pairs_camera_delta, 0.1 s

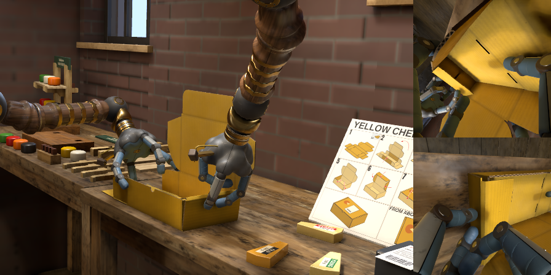R 11 148 1435, -31 81 49, 18 -46 87, 65, tips 0 -24 179, -26 0 113, 0 60 178, -25 1 179. L -151 120 1651, 47 73 -49, -43 68 59, 89, tips 0 61 178, 96 1 178, 0 -47 179, -96 -4 179. Base. Camera 452, 4 -99 -16

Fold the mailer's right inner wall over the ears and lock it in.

R: position x=-3 y=+5 z=+5 rotation rx=-7.2 ry=+0.1 rz=-5.7 thumb thumb_x=+0 thumb_y=+0 thumb_z=-1 index index_x=+0 index_y=+0 index_z=+0 middle middle_x=+0 middle_y=+0 middle_z=+0 ring ring_x=+5 ring_y=+7 ring_z=-1 | L: position x=-1 y=+6 z=-1 rotation rx=-0.4 ry=+0.5 rz=-0.5 grip=+24 thumb thumb_x=+0 thumb_y=+24 thumb_z=+1 index index_x=-4 index_y=-1 index_z=+1 middle middle_x=+0 middle_y=+0 middle_z=+0 ring ring_x=+12 ring_y=-4 ring_z=+2 | base forward=+0 left=+0 turn_left=+0.0
